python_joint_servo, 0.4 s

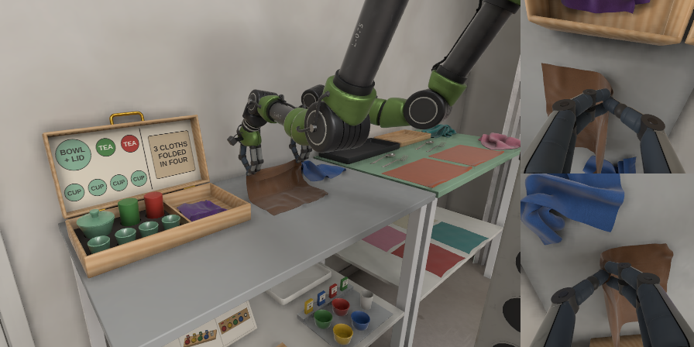R joints -12 18 80 -11 -59 -163, 641 -117 950, 0 0 -100, -100 3 0, 0, tips 0 -7 146, 12 5 147, -12 5 146. L joints -13 18 79 -11 -59 -162, 641 108 951, 0 0 -100, 100 4 0, 0, tips 0 3 142, 12 -5 145, -12 -5 145. Torso joints 768. Base. Camera -192 709 1290, 75 -58 -32, -61 -79 -1
right.servo_j([-0.216, 0.318, 1.391, -0.186, -1.030, -2.851])
right.gripper.move(0.000)
right.move_thumb(0.000, -0.007, 0.146)
right.move_index(0.012, 0.005, 0.147)
right.move_middle(-0.012, 0.005, 0.146)
left.servo_j([-0.231, 0.321, 1.387, -0.199, -1.029, -2.829])
left.gripper.move(0.000)
left.move_thumb(0.000, 0.003, 0.142)
left.move_index(0.012, -0.005, 0.145)
left.move_middle(-0.012, -0.005, 0.145)
torso.move(0.768)
base.move(0.000, 0.000, 0.000)

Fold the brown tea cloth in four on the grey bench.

right.servo_j([-0.235, 0.237, 1.505, -0.197, -1.067, -2.846])
right.move_thumb(0.000, 0.017, 0.132)
right.move_index(0.012, -0.013, 0.137)
right.move_middle(-0.012, -0.013, 0.137)
left.servo_j([-0.240, 0.241, 1.501, -0.191, -1.061, -2.843])
left.move_thumb(0.000, -0.010, 0.134)
left.move_index(0.012, 0.008, 0.139)
left.move_middle(-0.012, 0.008, 0.139)
